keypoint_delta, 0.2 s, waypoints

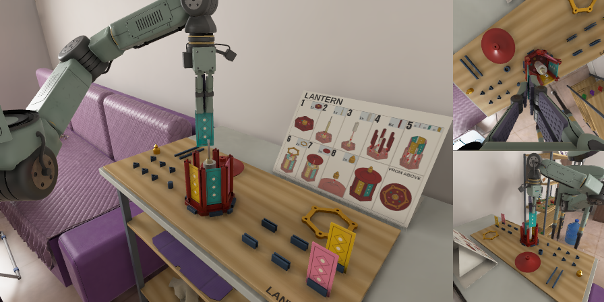R -59 201 695, 0 100 -2, 24 -2 -97, 2. Base. Camera 480, 0 43 90, 100 0 0

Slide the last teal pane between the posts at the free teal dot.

R499508500503499496501499504 B500500500
